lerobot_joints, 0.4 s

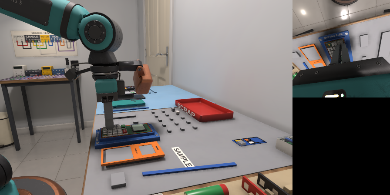R joints 13 -12 124 0 67 -19, 500 -101 38, 0 0 -100, -11 99 0, 5. Camera 547 -539 211, 12 96 -24, 99 -13 -2
{"j1.pos": 13.0, "j2.pos": -11.6, "j3.pos": 124.0, "j4.pos": -0.1, "j5.pos": 67.3, "j6.pos": -19.1, "grip.pos": 4}

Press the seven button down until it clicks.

{"j1.pos": 9.7, "j2.pos": -8.7, "j3.pos": 120.3, "j4.pos": -0.1, "j5.pos": 68.4, "j6.pos": -15.8, "grip.pos": 23}
